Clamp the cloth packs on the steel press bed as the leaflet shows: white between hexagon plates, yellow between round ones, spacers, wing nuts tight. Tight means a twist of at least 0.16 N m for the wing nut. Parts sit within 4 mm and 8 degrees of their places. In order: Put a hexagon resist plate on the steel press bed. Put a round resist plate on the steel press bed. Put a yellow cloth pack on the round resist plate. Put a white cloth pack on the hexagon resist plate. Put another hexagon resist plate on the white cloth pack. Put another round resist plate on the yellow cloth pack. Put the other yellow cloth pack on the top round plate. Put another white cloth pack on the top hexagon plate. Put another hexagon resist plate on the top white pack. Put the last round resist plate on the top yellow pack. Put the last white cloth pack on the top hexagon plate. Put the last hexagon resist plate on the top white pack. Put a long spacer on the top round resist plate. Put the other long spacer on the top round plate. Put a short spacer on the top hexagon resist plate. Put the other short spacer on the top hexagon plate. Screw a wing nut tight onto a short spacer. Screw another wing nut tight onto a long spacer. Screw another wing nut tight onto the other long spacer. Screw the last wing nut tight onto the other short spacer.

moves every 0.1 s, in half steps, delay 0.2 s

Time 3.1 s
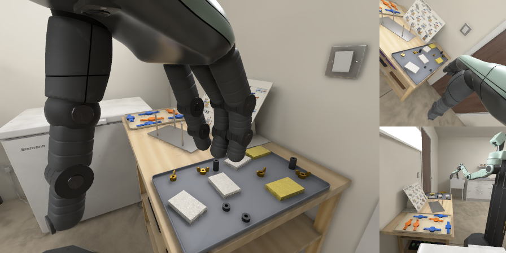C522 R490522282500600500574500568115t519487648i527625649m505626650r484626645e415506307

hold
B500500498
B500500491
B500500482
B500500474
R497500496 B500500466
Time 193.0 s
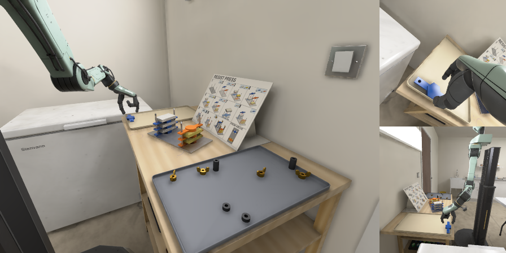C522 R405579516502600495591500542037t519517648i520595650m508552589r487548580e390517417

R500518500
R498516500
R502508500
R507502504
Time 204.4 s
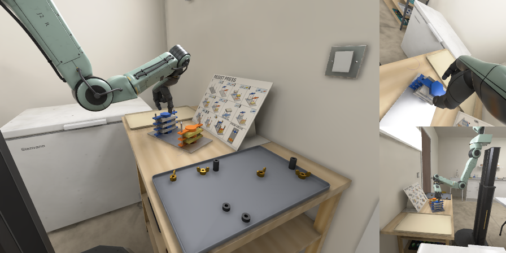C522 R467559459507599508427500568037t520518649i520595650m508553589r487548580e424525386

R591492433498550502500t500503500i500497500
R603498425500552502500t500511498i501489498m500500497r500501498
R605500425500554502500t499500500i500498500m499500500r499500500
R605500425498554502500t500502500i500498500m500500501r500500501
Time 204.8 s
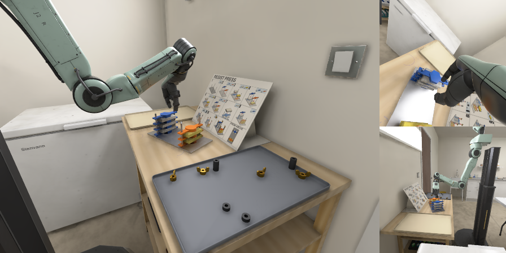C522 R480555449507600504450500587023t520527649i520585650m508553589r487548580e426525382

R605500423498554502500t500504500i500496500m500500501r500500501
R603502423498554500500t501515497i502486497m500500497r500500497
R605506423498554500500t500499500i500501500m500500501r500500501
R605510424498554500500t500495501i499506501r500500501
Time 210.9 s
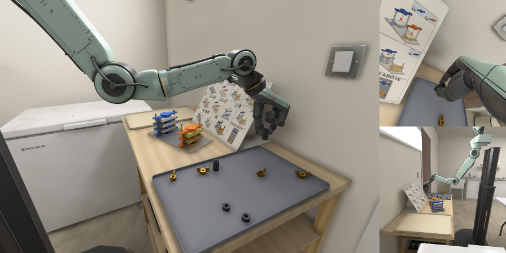C522 R561562396501600500598499518003t519541649i521574651m508553578r487550570e448517373

R403472584
R404472582
R404476582
R403480584
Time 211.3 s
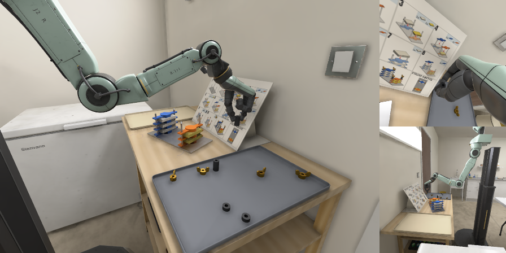C522 R540556414501600500598499518003t519541649i521574651m508553578r487550570e433524377

R408490579
R416500573
R435504556
R455504540
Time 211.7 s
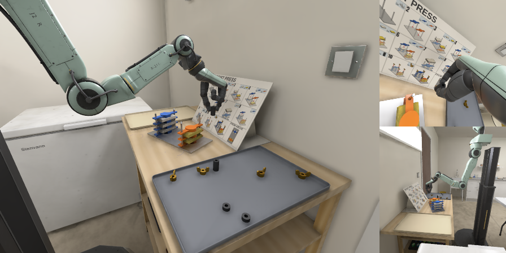C522 R521551430501600500598499518003t519541649i521574651m508553578r487550570e422527380

R475502521
R490502508
hold
hold
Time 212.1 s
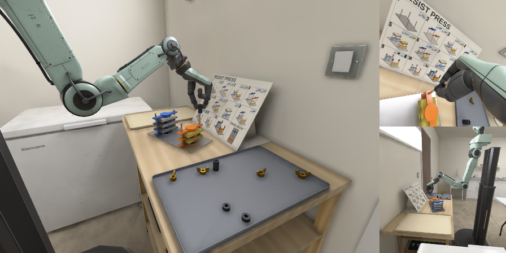C522 R509552440501600500598499518003t519541649i521574651m508553578r487550570e417528381

Rt502506499i500493498r500501499
hold
hold
hold
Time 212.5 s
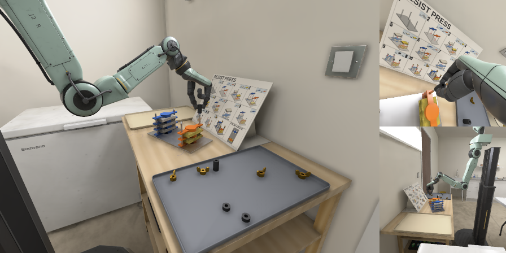C522 R508552441500600500598500518003t520541649i521574651m508553578r487551570e417528381

hold
R500504502
R500508502
R500510502
R500508500
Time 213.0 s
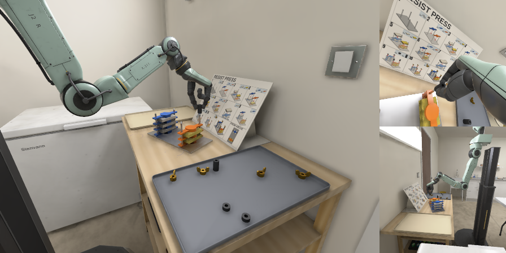C522 R508552441500600500598500518004t520541649i521574650m508553578r487551569e417528381

R500508500
R500508500
R500506500
R500504500
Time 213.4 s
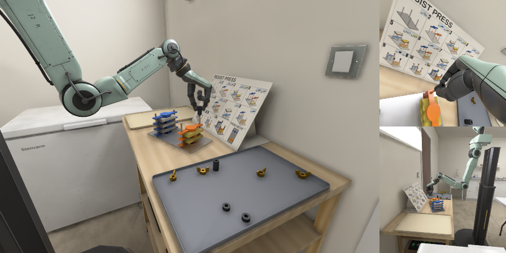C522 R508554441500600500598500518004t520541649i521574650m508553578r487551569e417528381

hold
hold
hold
R500520500
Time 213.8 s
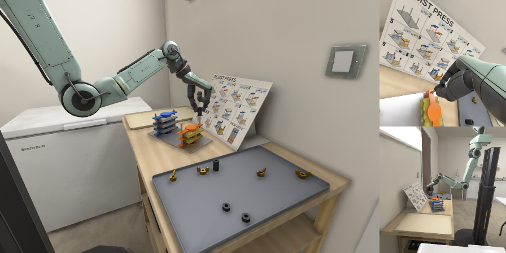C522 R508555441500600500598500518004t520541649i521574650m508553578r487551569e417528381

R500542500
R500544500
R500534500
R500524500
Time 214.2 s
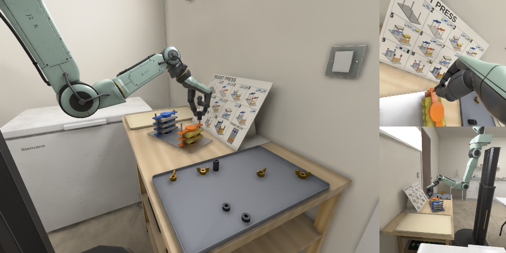C522 R508560441500600500598500518004t520541649i521574650m508553578r487551569e416528380

R500516500
Rt500507498
R500502500
hold
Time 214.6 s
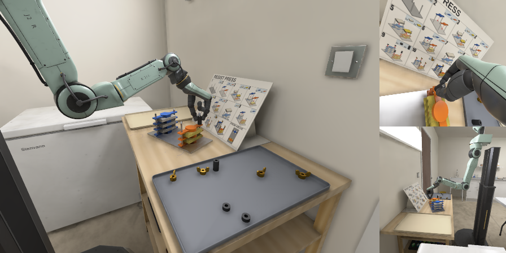C522 R508566441500600500598500518004t520540649i521574650m508553578r487551569e414529379

hold
Rt500503499i500497499
R500498500t501500500i500499500
Rt500499500i500501500
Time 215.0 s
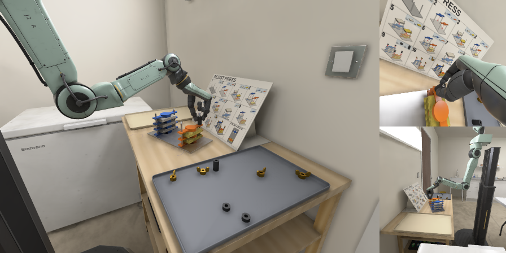C522 R508566441500600500598500518004t520541649i521574650m508553578r487551569e414529379

R500498500
Rt500499500i500501500
Rt500499500i500501500
Rt500495500i499505500m500500501r500500501
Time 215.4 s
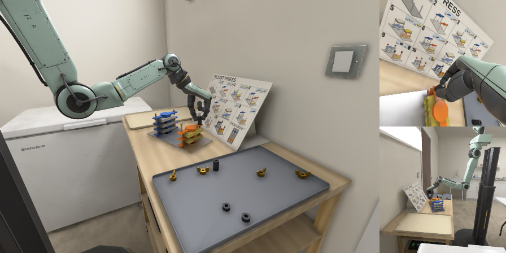C522 R508565441500600500598500518006t520539649i521575650m508553578r487551569e414529379

Rt500492500i499508500m500501504r500498505
Rt500492500m500501505r500499506
Rt500495499i500503499m500501505r500499506
R500498500m500497506r500499506
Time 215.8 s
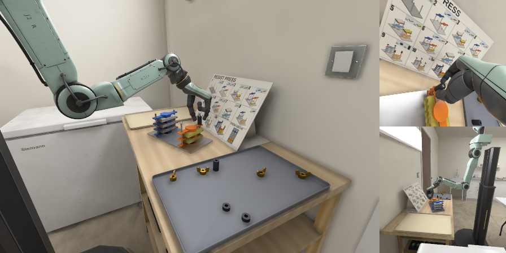C522 R508565441500600500598500518015t519533649i520581650m508554580r487550572e414529379

R501476496i500499500m500498505
R502446490m499499505r500499503
R507446455
R515466407
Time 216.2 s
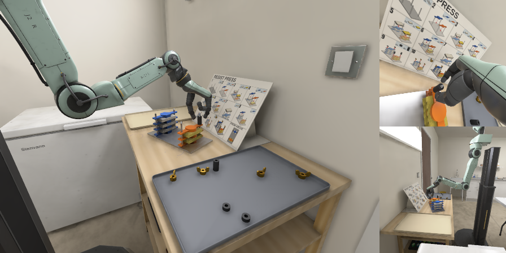C522 R508562441500600500598500518018t519530648i520583650m508552587r487549579e414528379

R518492381
R520510373
R519526375
R519534377
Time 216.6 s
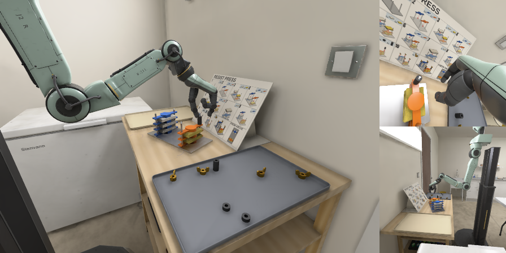C522 R512556420500600500598500518018t519530648i520583650m508552589r487548579e413529374

R518538379
R518540379
R518540389
R516540403
